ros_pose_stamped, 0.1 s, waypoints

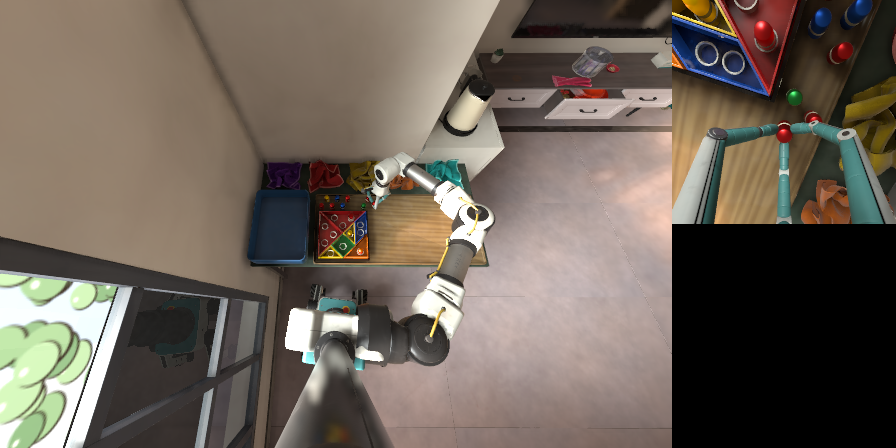R 614 -136 784, 0 0 -100, 100 -10 0, 21, tips 0 -16 199, 15 9 199, -14 9 199. Base. Camera 79 -1 1830, 36 4 -93, 11 -99 0
pose: {position: {x: 0.6137, y: -0.1361, z: 0.7843}, orientation: {x: 0.741, y: 0.672, z: 0.001, w: 0.002}}
gripper: {position: 0.0207}
thumb: {thumb_x: 0.0000, thumb_y: -0.0162, thumb_z: 0.1987}
index: {index_x: 0.0148, index_y: 0.0088, index_z: 0.1987}
middle: {middle_x: -0.0145, middle_y: 0.0086, middle_z: 0.1986}
base: {forward: 0.0000, left: 0.0000, turn_left: 0.000}

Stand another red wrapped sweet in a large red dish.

pose: {position: {x: 0.6026, y: -0.1273, z: 0.8243}, orientation: {x: 0.741, y: 0.671, z: -0.001, w: -0.004}}
gripper: {position: 0.0058}
thumb: {thumb_x: 0.0000, thumb_y: -0.0088, thumb_z: 0.1967}
index: {index_x: 0.0049, index_y: 0.0031, index_z: 0.1954}
middle: {middle_x: -0.0048, middle_y: 0.0033, middle_z: 0.1953}
base: {forward: 0.0001, left: 0.0002, turn_left: 0.000}
